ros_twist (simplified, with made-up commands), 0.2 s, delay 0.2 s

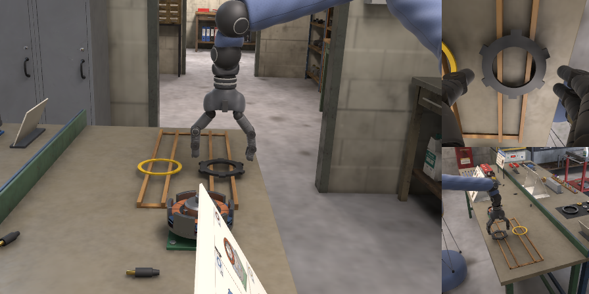R 567 -666 69, -1 0 -100, -100 0 1, 125, tips 0 -74 177, 15 73 178, -15 73 179. Base. Camera 611 562 489, -3 -95 -32, -100 2 4

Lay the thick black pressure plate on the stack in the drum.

twist: {linear: {x: 0.005, y: -0.003, z: -0.078}, angular: {x: 0.00, y: 0.00, z: 0.00}}
gripper: {position: 0.125}
thumb: {thumb_x: 0.000, thumb_y: 0.000, thumb_z: 0.000}
index: {index_x: 0.000, index_y: 0.000, index_z: 0.000}
middle: {middle_x: 0.000, middle_y: 0.000, middle_z: 0.000}
cmd_vel: {linear: {x: 0.000, y: 0.000}, angular: {z: 0.00}}
